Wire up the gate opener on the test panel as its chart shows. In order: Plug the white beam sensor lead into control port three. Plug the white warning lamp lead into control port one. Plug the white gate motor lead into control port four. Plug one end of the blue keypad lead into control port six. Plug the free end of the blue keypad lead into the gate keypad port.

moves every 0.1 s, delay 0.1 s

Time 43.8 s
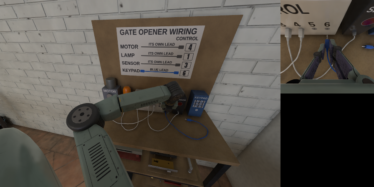C530 R543601374508586550599500484012e456559308 E536529

R502500514
R502500513
R502500509
R502500508
R502500509
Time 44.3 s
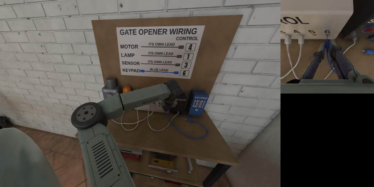C529 R544601380508586550599500484012e459560310 E536529

R502500511
R502500512
R502500510
hold
R500500502
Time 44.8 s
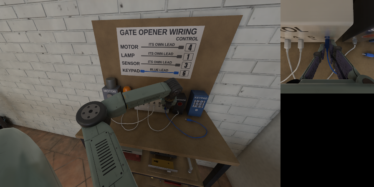C529 R545601383507587549599501484012e461560312 E536529

R499500499
R499500498
hold
hold
R500500499500500500516
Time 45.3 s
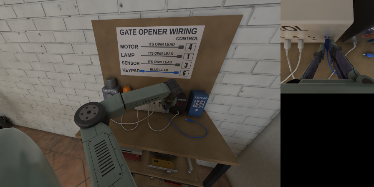C530 R545601383508586550599500484012e459560311 E536529

hold
hold
hold
hold
hold
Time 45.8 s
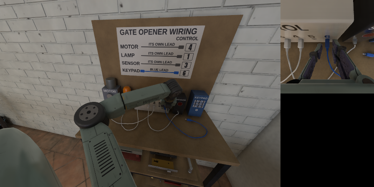C530 R545601382508586550599500484028e459560311 E536529

R500498498500499500500
R500494496500498500500
R503489493500494500500
R508485488500488500500
R516483483501483500500
